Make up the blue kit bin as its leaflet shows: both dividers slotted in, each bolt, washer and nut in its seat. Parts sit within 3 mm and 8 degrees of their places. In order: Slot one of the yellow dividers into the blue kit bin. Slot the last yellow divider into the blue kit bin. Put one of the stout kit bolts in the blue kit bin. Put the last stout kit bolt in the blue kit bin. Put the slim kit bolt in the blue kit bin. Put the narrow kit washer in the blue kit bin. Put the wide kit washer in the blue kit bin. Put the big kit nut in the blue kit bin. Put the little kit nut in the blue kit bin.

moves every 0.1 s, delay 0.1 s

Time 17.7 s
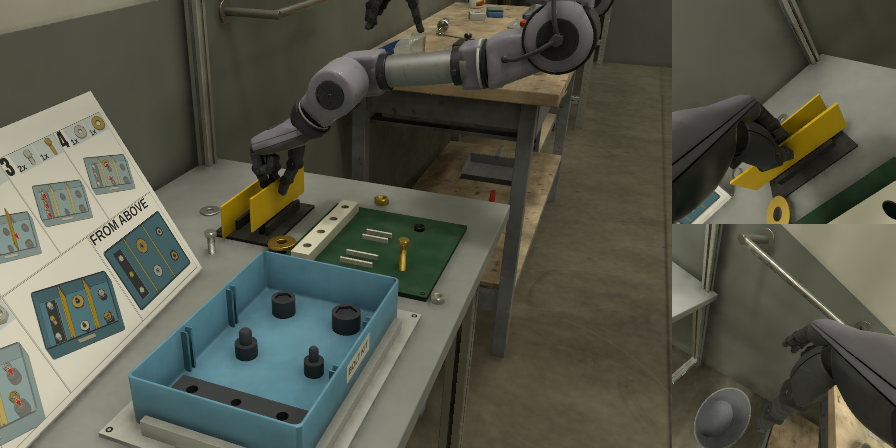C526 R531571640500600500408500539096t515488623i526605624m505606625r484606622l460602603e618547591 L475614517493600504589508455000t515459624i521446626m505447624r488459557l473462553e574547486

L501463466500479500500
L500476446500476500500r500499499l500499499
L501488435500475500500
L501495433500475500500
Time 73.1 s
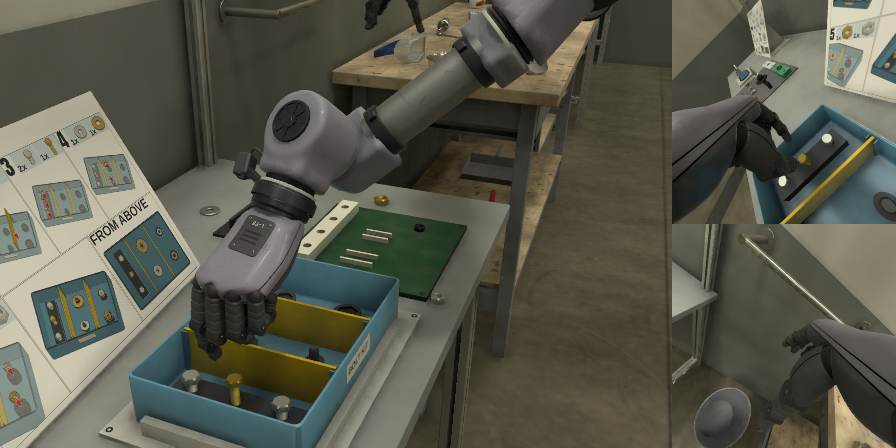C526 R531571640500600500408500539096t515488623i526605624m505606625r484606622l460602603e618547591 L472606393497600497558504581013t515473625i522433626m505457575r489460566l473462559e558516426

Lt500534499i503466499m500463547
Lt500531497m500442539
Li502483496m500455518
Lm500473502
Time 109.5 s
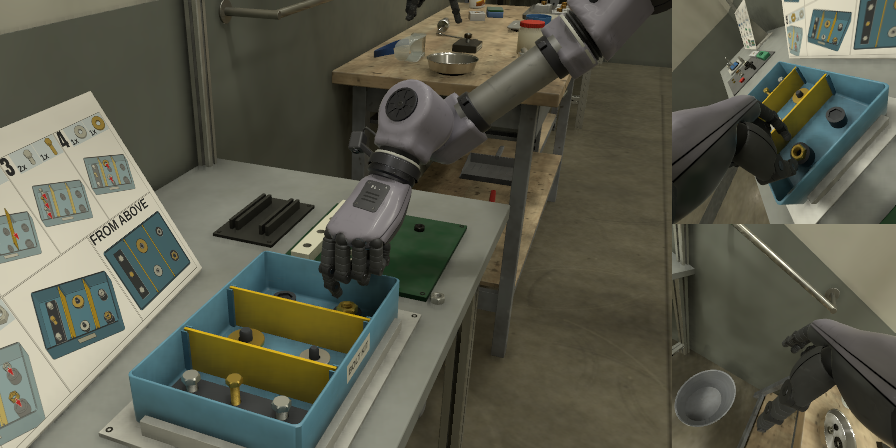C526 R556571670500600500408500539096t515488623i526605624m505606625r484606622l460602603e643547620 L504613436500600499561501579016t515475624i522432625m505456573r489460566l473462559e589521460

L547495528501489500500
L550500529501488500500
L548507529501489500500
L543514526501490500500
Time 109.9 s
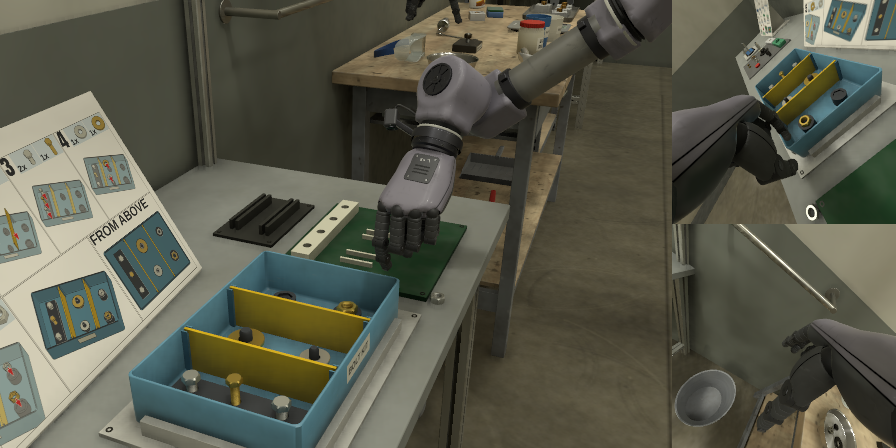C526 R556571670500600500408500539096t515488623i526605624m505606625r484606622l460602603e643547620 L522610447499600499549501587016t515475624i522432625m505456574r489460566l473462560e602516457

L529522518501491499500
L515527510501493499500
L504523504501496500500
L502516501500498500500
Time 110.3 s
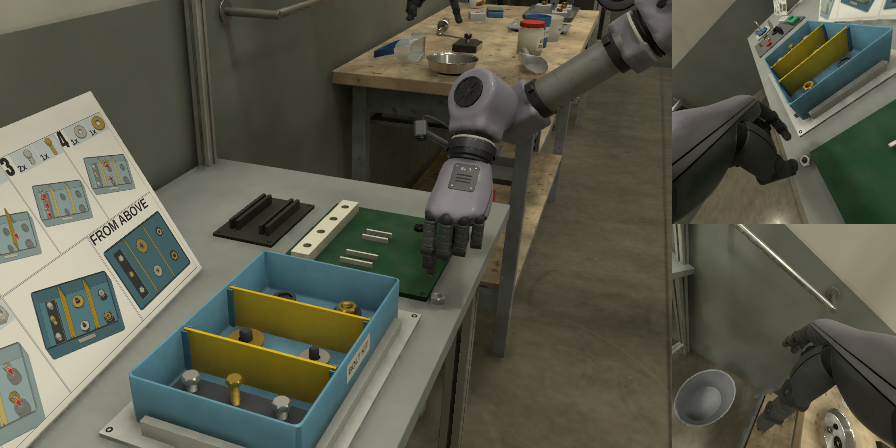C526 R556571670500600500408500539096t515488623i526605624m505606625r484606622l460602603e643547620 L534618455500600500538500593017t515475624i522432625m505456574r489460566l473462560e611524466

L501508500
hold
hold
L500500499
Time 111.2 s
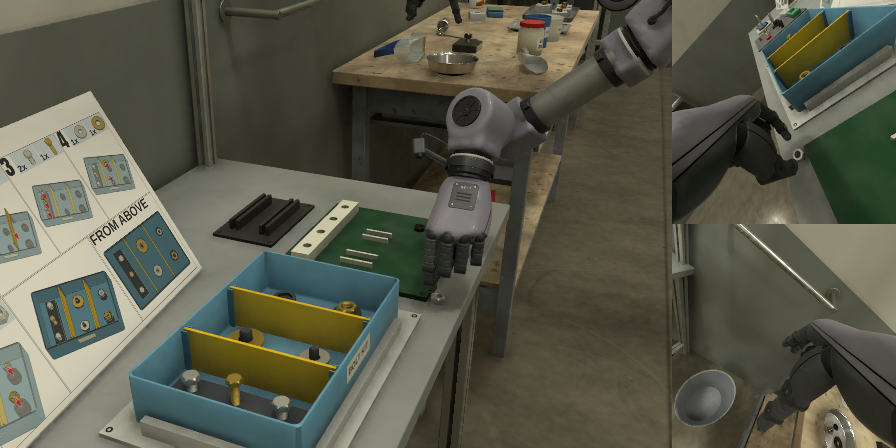C526 R556571670500600500408500539096t515488623i526605624m505606625r484606622l460602603e643547620 L535624455500600500536500593017t515475624i522432625m505456574r489460566l473462560e610528471

L500511500
L500507500
L500504500
hold
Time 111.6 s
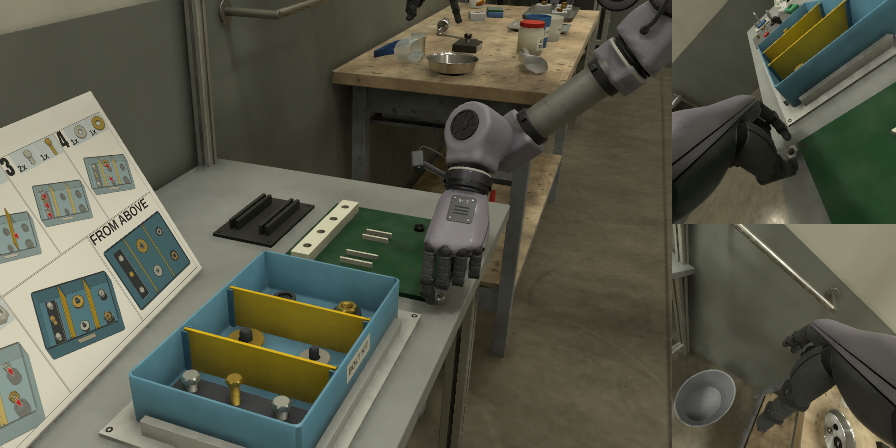C526 R556571670500600500408500539096t515488623i526605624m505606625r484606622l460602603e643547620 L534628455500600500536500593017t515475624i522432625m505456574r489460566l473462560e609530474

hold
hold
Lt501496501i500503501
hold
Lt500496500i499504500
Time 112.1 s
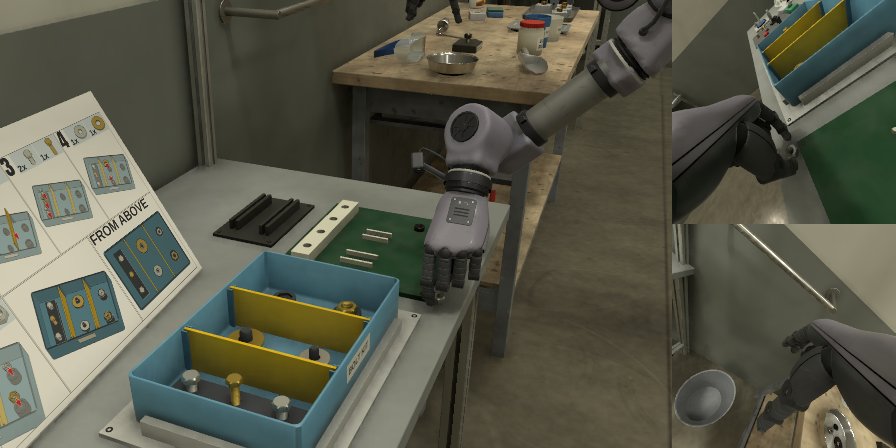C526 R556571670500600500408500539096t515488623i526605624m505606625r484606622l460602603e643547620 L534629455500600500536500593015t515474624i522433626m505456574r489460566l473462560e609531474

Lt500495500i500506500
Lt500495500i500506500
Lt500496500i500505500
Lt500495500i500506500
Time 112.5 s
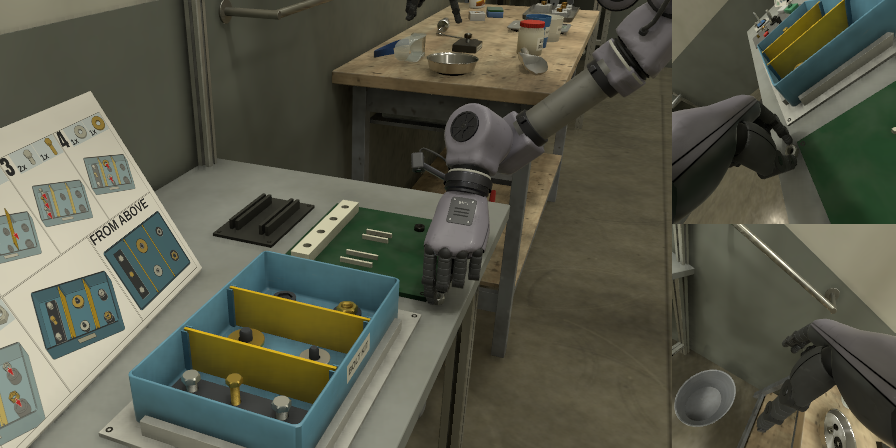C526 R556571670500600500408500539096t515488623i526605624m505606625r484606622l460602603e643547620 L534629455500600500536500593006t515469625i522439626m505456574r489460566l473462560e609531474

Lt500496498i499505498
Lt501493498i500508497m500500498r500500498l500500498
Lm500500497r500500497
L501499500t501491498i499508498l500500497
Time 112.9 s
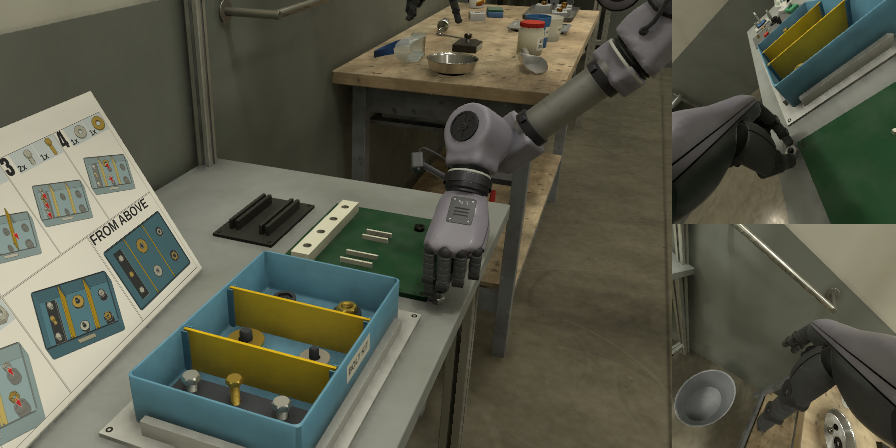C526 R556571670500600500408500539096t515488623i526605624m505606625r484606622l460602603e643547620 L534628455500600500536500593002t515466624i521443625m505456573r489460565l473462559e609531474

L501499501i499507498m500500497r500500497
L500499501t500494498i499506498m500500497r500499498l500500498
Lt500493498i499507497m500500497r500499498l500500498
Lt501492498i500508497m500500497r500499498l500500498
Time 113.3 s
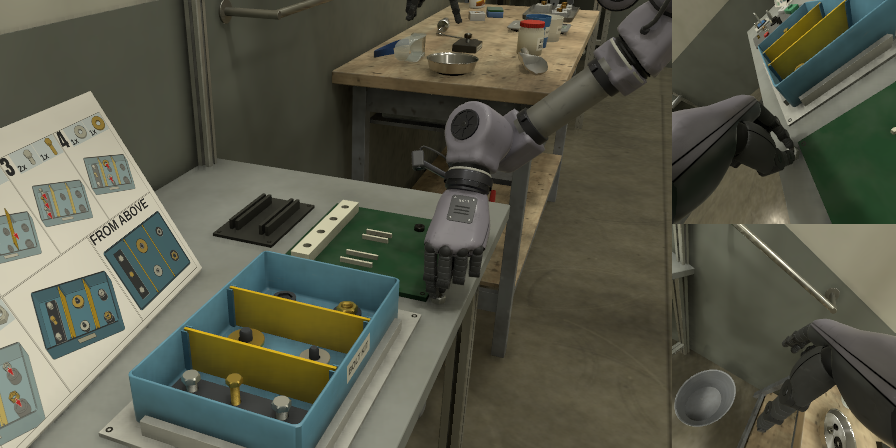C526 R556571670500600500408500539096t515488623i526605624m505606625r484606622l460602603e643547620 L534628455500600500536500593000t515462623i521446624m505456569r489459561l473462556e609530474

Lt501491497i499509496m500500497r500499497l500499498
L500499499t501490497i499510496l500499498
L500494499t501489496i499511495m500500498r500499498
L500487500t501488496i499512495m500499498r500499498l500499498
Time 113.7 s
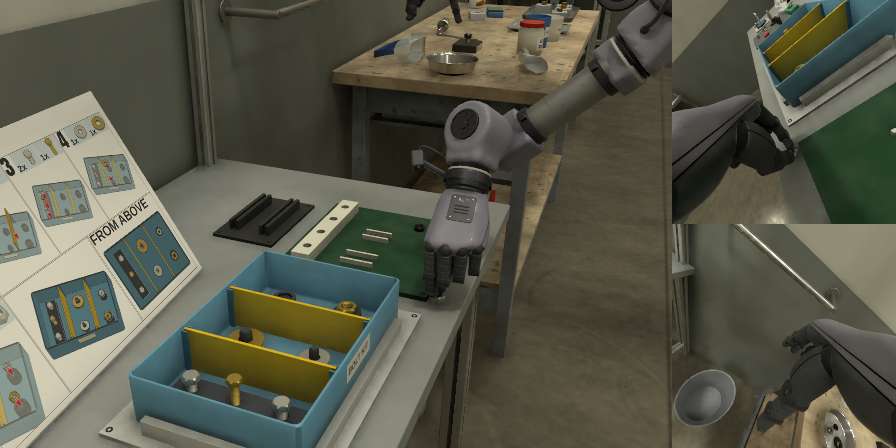C526 R556571670500600500408500539096t515488623i526605624m505606625r484606622l460602603e643547620 L534628455500600500536500593000t515462624i521446624m505456566r488458559l473461554e609530474

L500478500500501500500
L498469499500504500500
L485463496500506500500
L469461493500508500500
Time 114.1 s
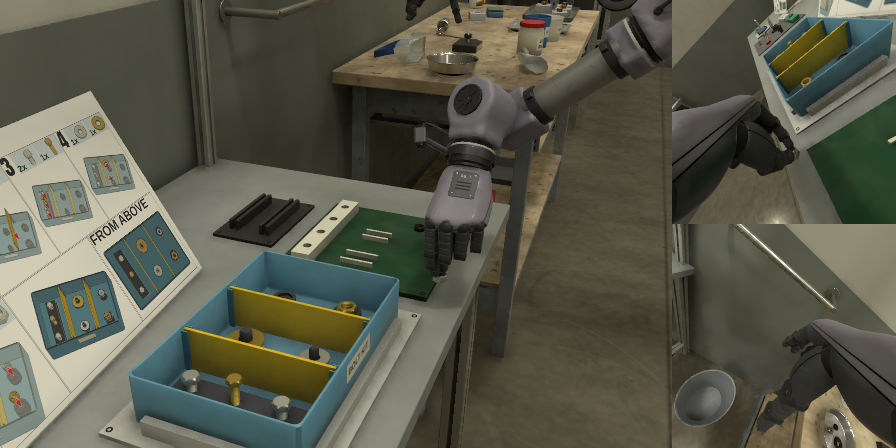C526 R556571670500600500408500539096t515488623i526605624m505606625r484606622l460602603e643547620 L534617455500600500539500592000t515462624i521446624m505455564r488457557l472461552e611525467

L452471491500509500500m500500499r500500499l500499499
L441482488500510499500
L435492487500510500500
L436498487500510500500
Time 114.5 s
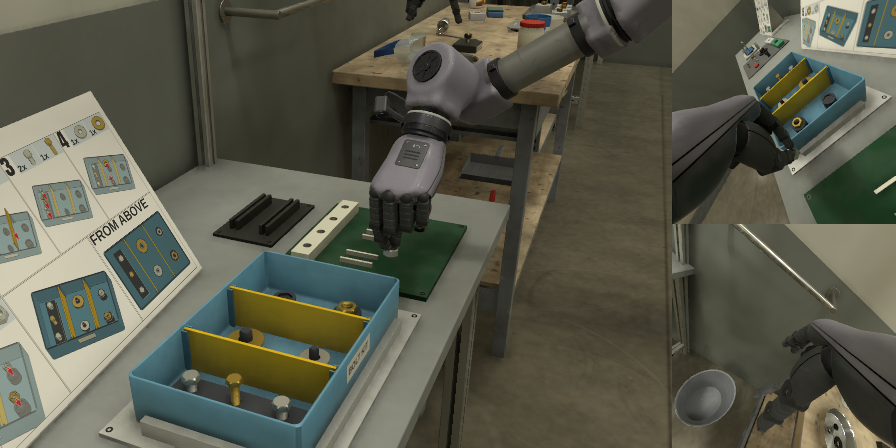C526 R556571670500600500408500539096t515488623i526605624m505606625r484606622l460602603e643547620 L513607450500600500551500586000t514462624i521447624m505455563r488457556l472460551e599518458

L437503487500510500500
L440507488500509500500
L452515490500508501500
L467523494500507501500
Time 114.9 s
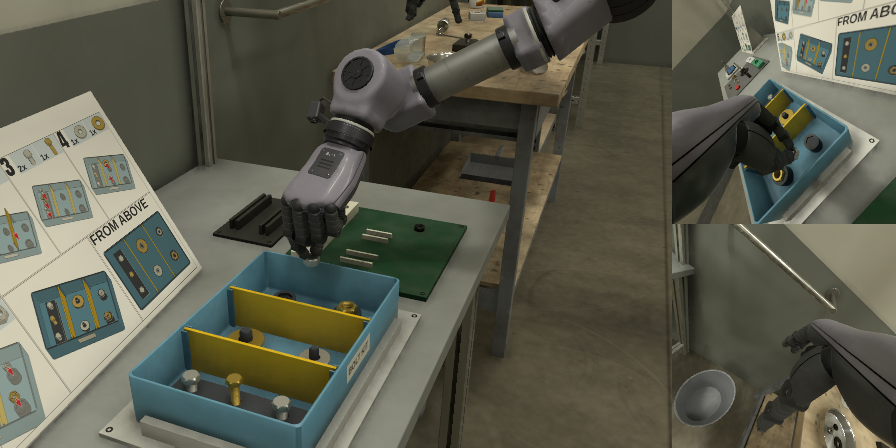C526 R556571670500600500408500539096t515488623i526605624m505606625r484606622l460602603e643547620 L487608445501600501562499578000t514462624i521446624m505455563r488457556l472460551e581525465

L485524498
L495520500499502500500
L501512501
hold
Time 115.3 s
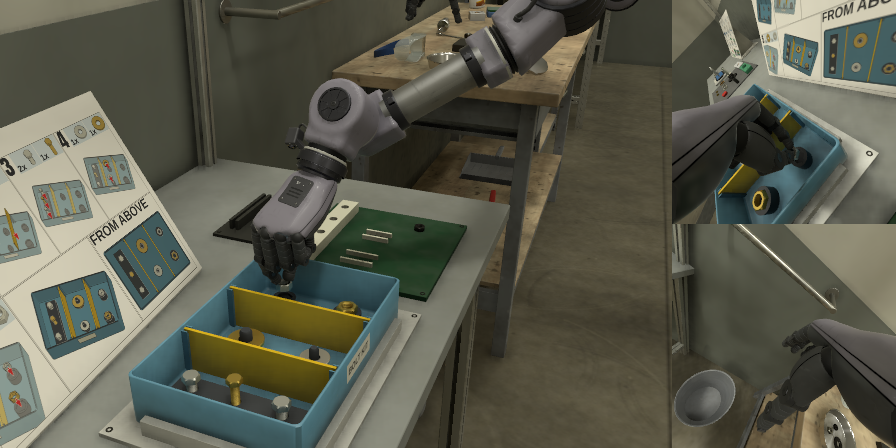C526 R556571670500600500408500539096t515488623i526605624m505606625r484606622l460602603e643547620 L481617444501600501566499575000t514462624i521447624m505455563r488457556l472460551e570531475

L501501500500500501500
hold
hold
hold
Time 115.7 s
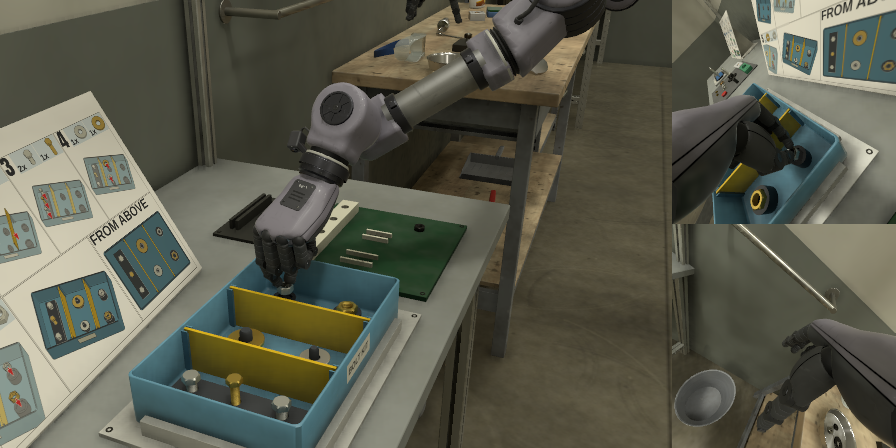C526 R556571670500600500408500539096t515488623i526605624m505606625r484606622l460602603e643547620 L481617444500600500567500575000t514462624i521447624m505455563r488457556l472460551e570532476

hold
L500500500
L499500499
hold
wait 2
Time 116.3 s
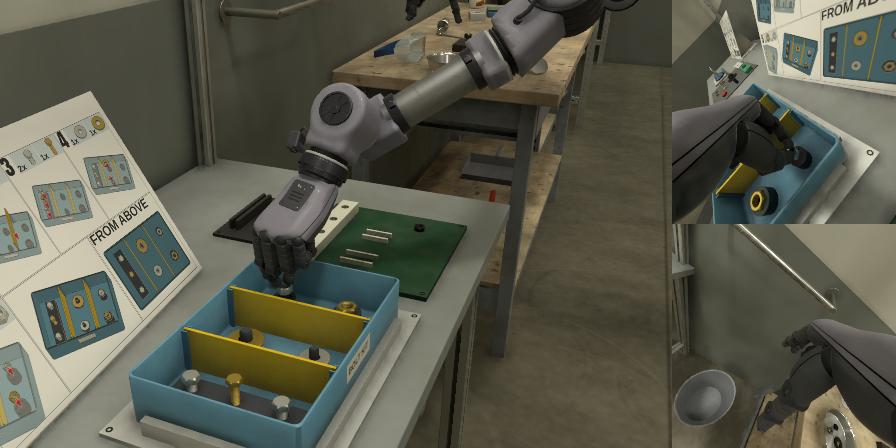C526 R556571670500600500408500539096t515488623i526605624m505606625r484606622l460602603e643547620 L481617444500600500567500575000t514462624i521447624m505455563r488457556l472460551e570532476

L500502500501500500500
L499505500503500499500
L499506501
L499504501
L500504500
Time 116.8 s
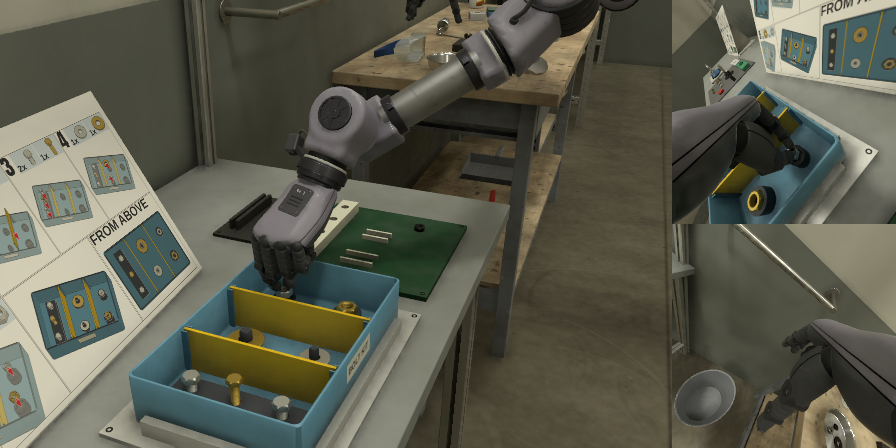C526 R556571670500600500408500539096t515488623i526605624m505606625r484606622l460602603e643547620 L481619444501600503567497575000t514462624i521447624m505455563r488457556l472460551e568532477

L500504500
L500502500
hold
hold
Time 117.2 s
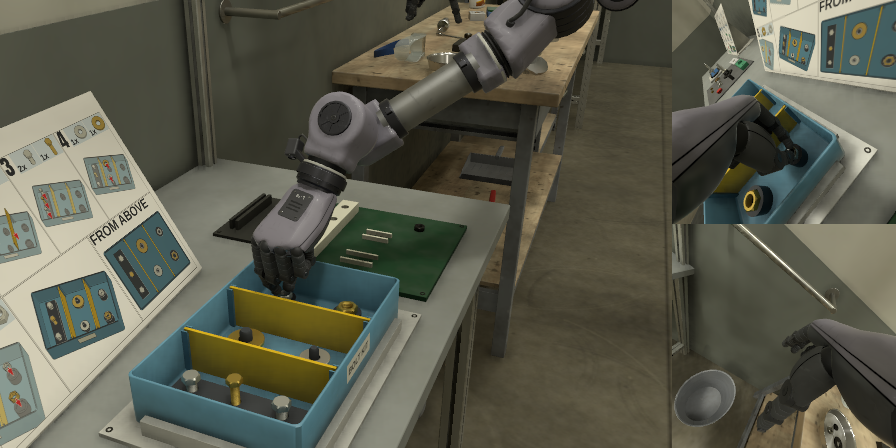C526 R556571670500600500408500539096t515488623i526605624m505606625r484606622l460602603e643547620 L481620444501600503567497575000t514462624i521447624m505455563r488457556l472460551e567533478

hold
Lt502488495
Lt502493497i500506497m500501502r500501502l500501502
Lt501503500i500496500m500500506r500502506l501502505
Lt501510501i501489501m500501510r500503507l500501506
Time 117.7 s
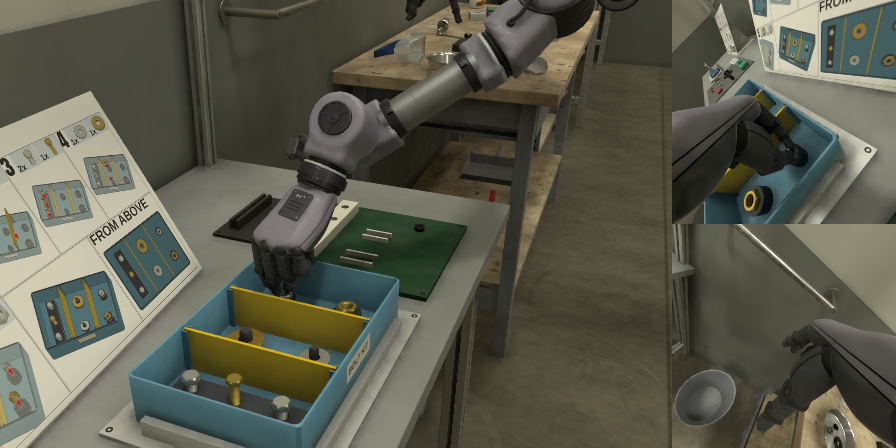C526 R556571670500600500408500539096t515488623i526605624m505606625r484606622l460602603e643547620 L481620444501600503567497575000t514462623i521446624m505455563r488458556l472460551e568533478

Lt500512501i501487501m500501509r500501506l500501505
Lt500509501i501490501m500500505r500500505l500501504
Li500496500m500500502
hold
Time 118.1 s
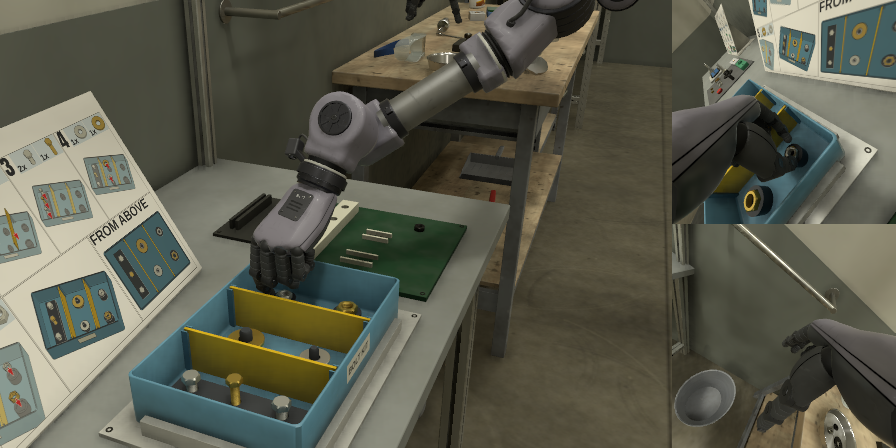C526 R556571670500600500408500539096t515488623i526605624m505606625r484606622l460602603e643547620 L481620444501600503567497575012t515472624i522434625m505456573r489460564l473462558e568532478

L500499500i500501500
L500493500
L500485500
L501472499
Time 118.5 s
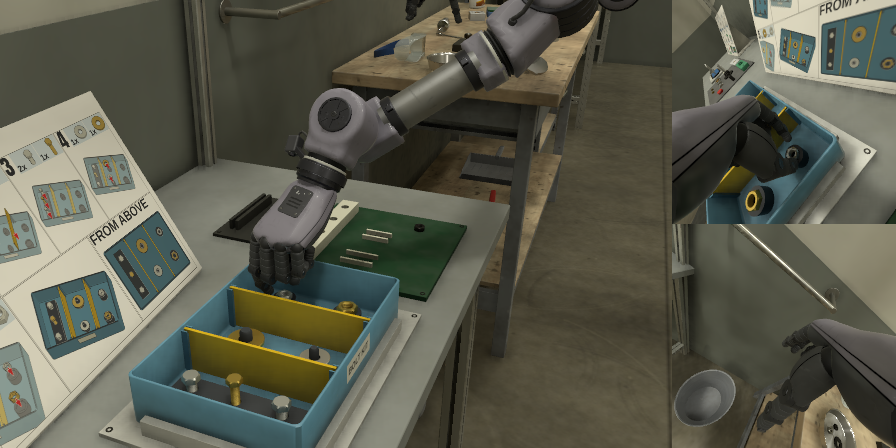C526 R556571670500600500408500539096t515488623i526605624m505606625r484606622l460602603e643547620 L481618444501600503567497575013t515473624i522434625m505456574r489460566l473462559e568532477

L501461500
L504453503
L508451508
L512454511
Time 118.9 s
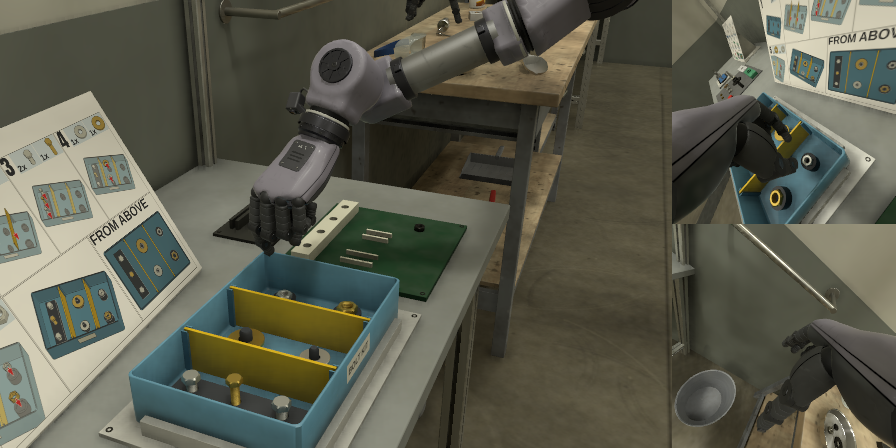C526 R556571670500600500408500539096t515488623i526605624m505606625r484606622l460602603e643547620 L482602445500600503566498575013t515473624i522435625m505456574r489460566l473462559e575524465

L513463512
L511474510
L507484507
L504492504
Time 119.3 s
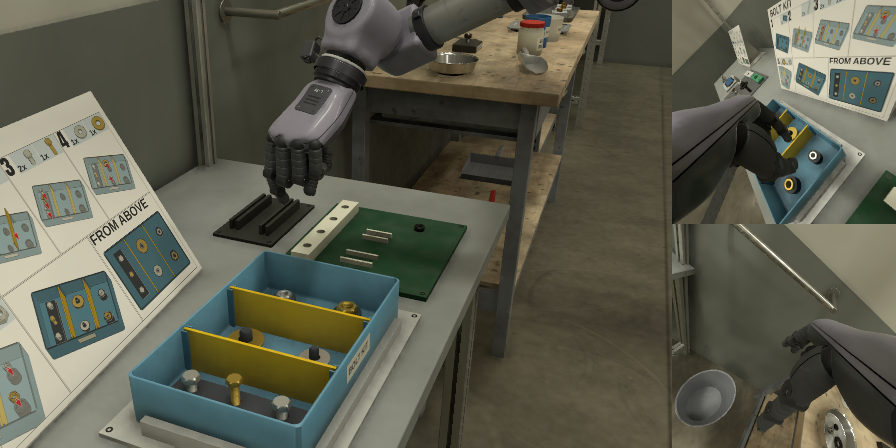C526 R556571670500600500408500539096t515488623i526605624m505606625r484606622l460602603e643547620 L487588449500600502567498575013t515473624i522435625m505456574r489460566l473462559e578508450

hold
hold
hold
hold
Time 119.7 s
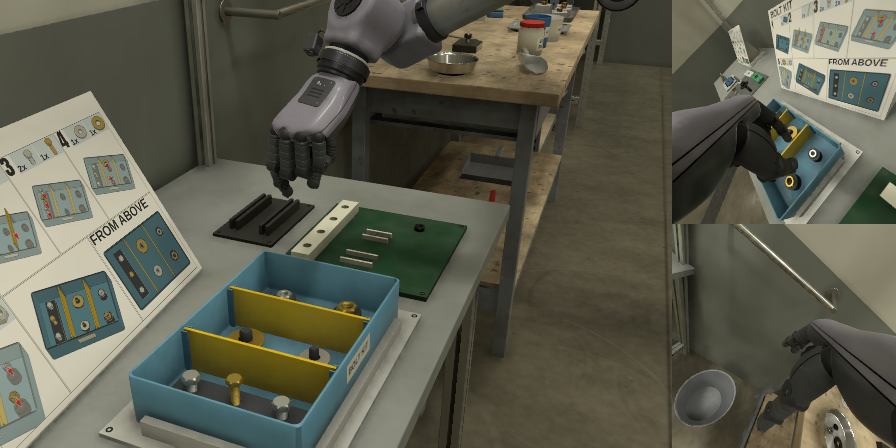C526 R556571670500600500408500539096t515488623i526605624m505606625r484606622l460602603e643547620 L488587450501600503567497575013t515473624i522435625m505456574r489460566l473462559e577504448

hold
hold
hold
hold
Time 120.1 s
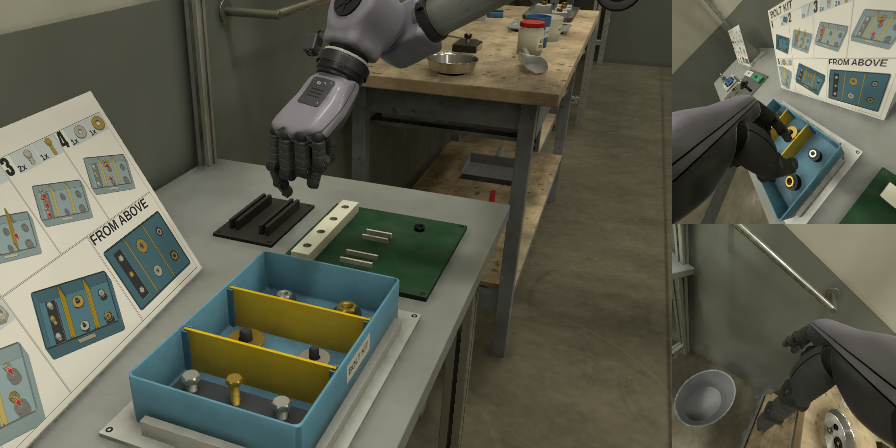C526 R556571670500600500408500539096t515488623i526605624m505606625r484606622l460602603e643547620 L487586450501600503567497575013t515473624i522435625m505456574r489460566l473462559e577504448

hold
hold
hold
hold
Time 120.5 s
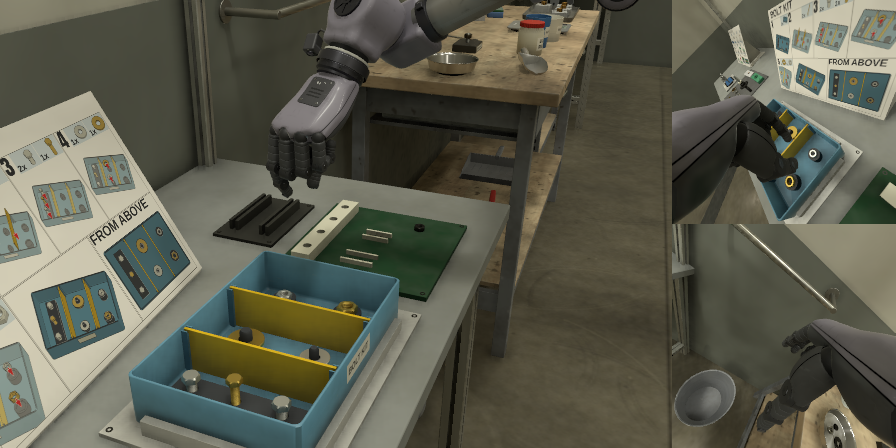C526 R556571670500600500408500539096t515488623i526605624m505606625r484606622l460602603e643547620 L487586450501600503567497575013t515473624i522435625m505456574r489460566l473462559e577504448

done
